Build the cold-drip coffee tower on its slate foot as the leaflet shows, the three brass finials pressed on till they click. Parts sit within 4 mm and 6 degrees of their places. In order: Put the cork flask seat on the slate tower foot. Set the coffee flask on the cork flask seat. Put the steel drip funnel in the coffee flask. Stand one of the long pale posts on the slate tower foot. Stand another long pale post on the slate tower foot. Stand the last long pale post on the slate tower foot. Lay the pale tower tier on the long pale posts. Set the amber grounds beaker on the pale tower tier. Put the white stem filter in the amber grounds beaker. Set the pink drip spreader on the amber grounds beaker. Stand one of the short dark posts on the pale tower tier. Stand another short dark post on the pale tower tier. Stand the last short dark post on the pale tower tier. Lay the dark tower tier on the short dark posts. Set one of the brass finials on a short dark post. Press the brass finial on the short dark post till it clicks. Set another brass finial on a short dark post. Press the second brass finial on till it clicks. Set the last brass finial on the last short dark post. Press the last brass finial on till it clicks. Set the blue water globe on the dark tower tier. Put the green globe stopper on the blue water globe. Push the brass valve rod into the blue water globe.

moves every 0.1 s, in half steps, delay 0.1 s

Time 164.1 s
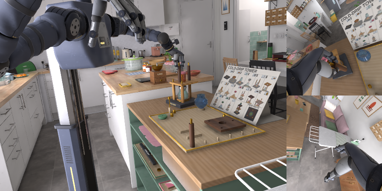C514 R488500378500600500597500474096t515488623i521606624m504606625r487607622l472604602e407505389 L560552628500600500418500443014t515469624i524440626m506438625r490457556l478458551e475480654

L487486603500482500500
L487488603502484499500
L487488603502486499500
L486494593500488500500
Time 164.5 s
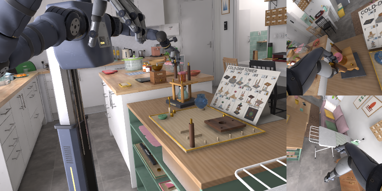C514 R488500378500600500597500474096t515488623i521606624m504606625r487607622l472604602e407505390 L557549650501600500426501433014t515469624i524440626m506438625r490457556l478458551e464479655

L488500578500490500500t501488497i499506498
L491506560t501489497e487504500
L495510538503498500500
L499510517
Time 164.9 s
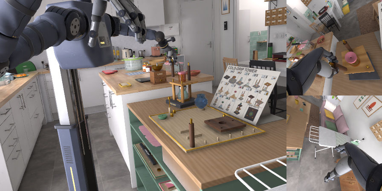C514 R488499378500600500597500474096t515488623i521606624m504606625r487607622l472604602e407505390 L555549666501600500430500429014t515469624i524441625m506438625r490457556l478458551e459478655

L500506506500498500500
hold
L499500498500500500500
hold
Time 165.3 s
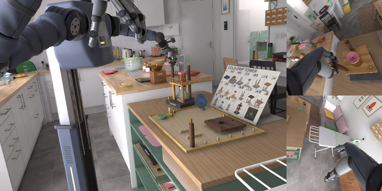C514 R488500378500600500597500474096t515488623i521606624m504606625r487607622l472604602e407505390 L555550667500600500430500428014t515469624i524441625m506438625r490457556l478458551e459478655

L500500500
hold
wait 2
L499506498
L499512496
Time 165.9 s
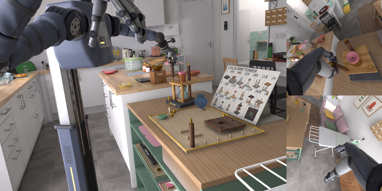C514 R488500378500600500597500474096t515488623i521606624m504606625r487607622l472604602e407505390 L555550667500600500430501428014t515469624i524441625m506438625r490457556l478458551e459478655

L500512497502500499500
L500508500
L500508500
L500508500
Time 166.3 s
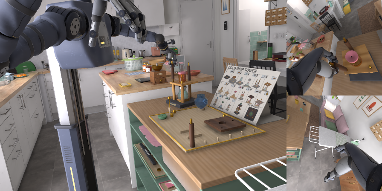C514 R488500378500600500597500474096t515488623i521606624m504606625r487607622l472604602e407505390 L554553667501600501430501428014t515469624i524441625m506438625r490457556l478458551e460478655

L500508500
L500508500
L500510500
L500514500
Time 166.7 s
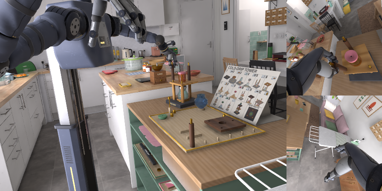C514 R488500378500600500597500474096t515488623i521606624m504606625r487607622l472604602e407505390 L555555667501600501430501429014t515469624i524441625m506438625r490457556l478458551e461479655

L500516500
L500514500
L500512500
L499508498
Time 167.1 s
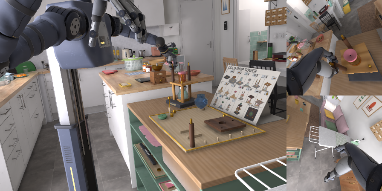C514 R488500378500600500597500474096t515488623i521606624m504606625r487607622l472604602e407505390 L555558667501600501430501428014t515469624i524441625m506438625r490457556l478458551e462479655

hold
hold
Li498506498
hold
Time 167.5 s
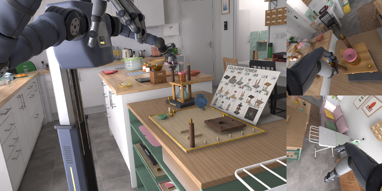C514 R488500378500600500597500474096t515488623i521606624m504606625r487607622l472604602e407505390 L554559667501600501430502428014t515469624i524441625m506439625r490457556l478458551e462479655

Lt501492498i499505499m500504499
Lt500497499i500502499m500501499
L498500501t500501500i501499500m500499500
L500498503t500502500i500498500m500498500
L501496502t500503500i500497500m500497500
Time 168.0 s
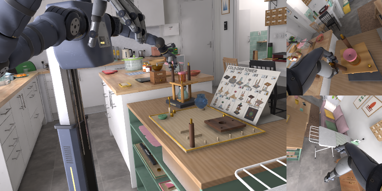C514 R488500378500600500597500474096t515488623i521606624m504606625r487607622l472604602e407505390 L554558667501600501430501428016t515470624i524440625m506438625r490457556l478458551e462479655

Lt500504500i500496500m500496500
L500496500t500509500i500488500m500491500r500501502l500501504
L500486500t500507500r500502506l500501503
L499474498r500501504l501502506
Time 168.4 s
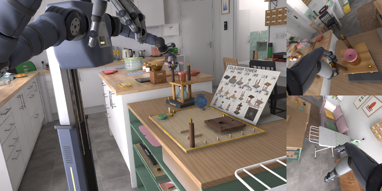C514 R488500378500600500597500474096t515488623i521606624m504606625r487607622l472604602e407505390 L555558667501600501430501428027t514475624i524434626m506432625r490458557l478459551e462479655

L499456498l500500503
L499440496r500500502l500500503
L499440467500502500500l500500502e482502500
L497452434500504500500r500500502e492506499
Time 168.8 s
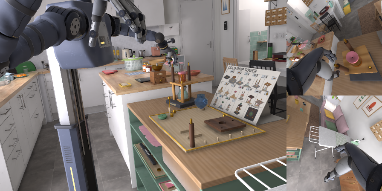C514 R488500378500600500597500474096t515488623i521606624m504606625r487607622l472604602e407505390 L554549666501600501430501428038t514479624i524426626m506427625r490459561l478460557e459478655

L498472410500508500500r500500502e503506500
L499492399500512503500r500500502l501500501
L498504395498514501500r500500502
L496512396500514500500
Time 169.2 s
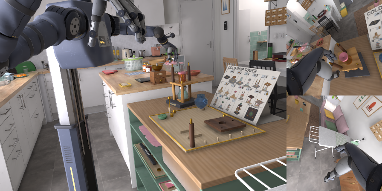C514 R488499378500600500597500474096t515488623i521606624m504606625r487607622l472604602e406505390 L554542649501600501426501433038t514480624i524426626m506427625r490459564l478460558e459479655

L496514396500514500500r500501501l500501501
L496514396498516501500r500501501
L496516396498518501500
L496518396498520501500
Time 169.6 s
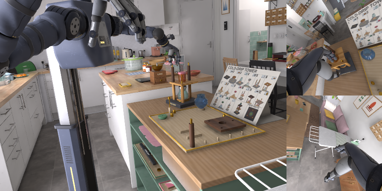C514 R488500378500600500597500474096t515488623i521606624m504606625r487607622l472604602e406505390 L553545626501600501419501441038t514480624i524426626m506427625r490460566l478461560e467479655

L494520397498520501500
L494520397500520500500
L496520396500520500500
L496520396498520501500
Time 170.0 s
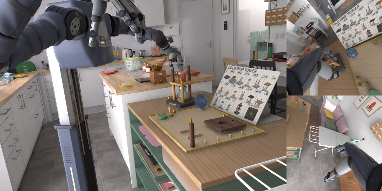C514 R488500378500600500597500474096t515488623i521606624m504606625r487607622l472604602e406505390 L552549603501600501411501454038t514480624i524426626m506427625r490460566l478461560e481480653

L496520396498522501500
L494522397500522500500
L496522399500522500500e589520451
L496522399500522500500
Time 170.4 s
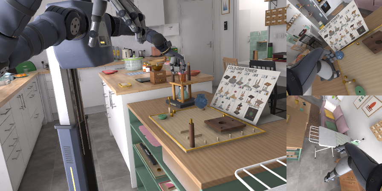C514 R488500378500600500597500474096t515488623i521606624m504606625r487607622l472604602e406505390 L552553581501600501405501468038t514480624i524426626m506427625r490460566l478461560e499485646

L497520398500522500500
L494522397498522501500
L494522397498522501500
L494520397500522500500e568526419
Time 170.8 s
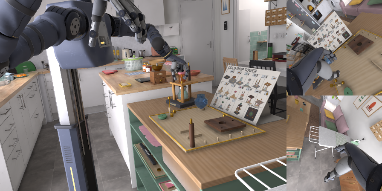C514 R488500378500600500597500474096t515488623i521606624m504606625r487607622l472604602e407505390 L551558558500600501401500485038t514480624i524426626m506427625r490460566l478461560e518491633

L496522399500522500500e561524414
L497522398500522500500e553524414
L494524397498520501500e546524412
L494524397498518501500e539524412
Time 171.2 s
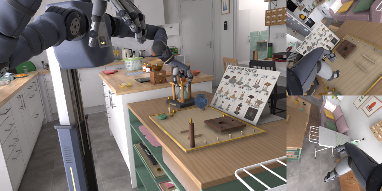C514 R488499378500600500597500474096t515488623i521606624m504606625r487607622l472604602e407505390 L550563536500600501400500501038t514480624i524426626m506427625r490460566l478461560e531496615

L496524399500518500500e532524410
L496524399499518498500e525524411
L494526400499516498500e517524412
L494528400500516500500e512524412
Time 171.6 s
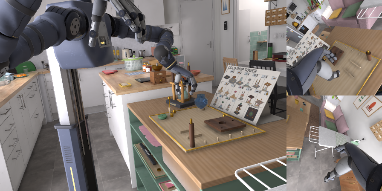C514 R488500378500600500597500474096t515488623i521606624m504606625r487607622l472604602e407505390 L549569513500600501401500515038t514480624i524426626m506427625r490460566l478461560e539502595

L496530402500514500500e505526412
L497532406497512500500e499524415
L497532419497510500500e495520429
L497530437499508498500e492520441
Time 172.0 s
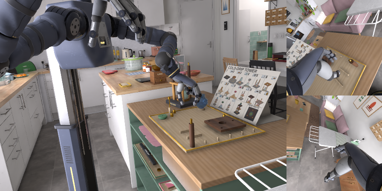C514 R488500378500600500597500474096t515488623i521606624m504606625r487607622l472604602e407505390 L548575492500600501403499525038t514480624i524426626m506427625r490460566l478461560e540507575

L498526460
L499522480
L501512492
hold
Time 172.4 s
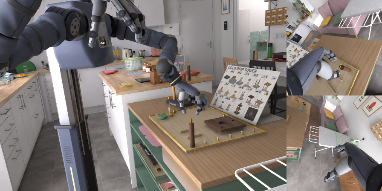C514 R488500378500600500597500474096t515488623i521606624m504606625r487607622l472604602e407505390 L548581482500600501404500529038t514480624i524426626m506427625r490460566l478461560e539511566

hold
hold
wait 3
L500508503
L500518503
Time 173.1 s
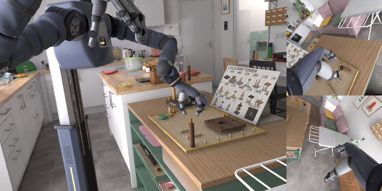C514 R488500378500600500597500474096t515488623i521606624m504606625r487607622l472604602e407505390 L548582481500600500404500529038t514480624i524426626m506427625r490460566l478461560e538511566

L500532503
L498544501
L498552501e488522492
L500550500e489520491
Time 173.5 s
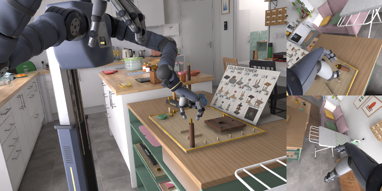C514 R488500378500600500597500474096t515488623i521606624m504606625r487607622l472604602e407505390 L548588482500600500404500529038t514480624i524426626m506427625r490460566l478461560e537515565

L500538500e490516495
L498524501
L500508500
hold
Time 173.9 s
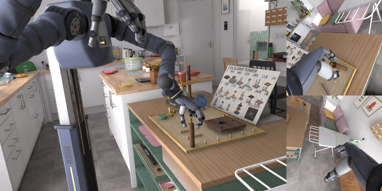C514 R488500378500600500597500474096t515488623i521606624m504606625r487607622l472604602e407505390 L548597482500600500404500529038t514480624i524426626m506427625r490460566l478461560e535518564

L500500500
hold
Lt501496500i500505500m500504500
Lt501488500i500513500m500512500
Li500513500
Lt500490500i500507500m500505500
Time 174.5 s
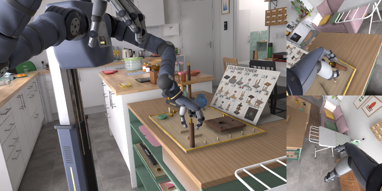C514 R488500378500600500597500474096t515488623i521606624m504606625r487607622l472604602e407505390 L548597482500600500404500529029t515475624i524432626m506432625r490460566l478461560e535519564

Lt500497500i500504500m500504500
Lt500497499i499504499m500503499l501500499
Lt501491496i498507497m500506497r500500497l501500498
Lt502484494i498508496m500507496l501500497
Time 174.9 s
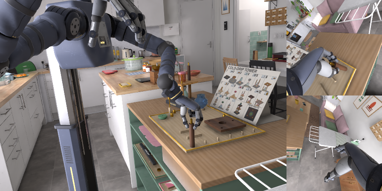C514 R488500378500600500597500474096t515488623i521606624m504606625r487607622l472604602e407505390 L548597482500600500404500529016t515470625i524439626m506438626r490460566l479461560e535519564

L500498500i499507497r500500497
L500488500t501484495i499508498m500507498r500500497l501500497
L500474503r500500497
L501454510m500508497r500500497l501499498
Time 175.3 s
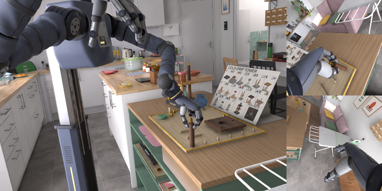C514 R488500378500600500597500474096t515488623i521606624m504606625r487607622l472604602e407505390 L548596482500600500404500529014t515468624i524440625m506439625r490460562l479461556e535518564

L504440523r500499497l500500498
L507438552500496500500e521460553
L509444579500492500500r500499497l500500498e518460574
L512452595500488503500e511464588
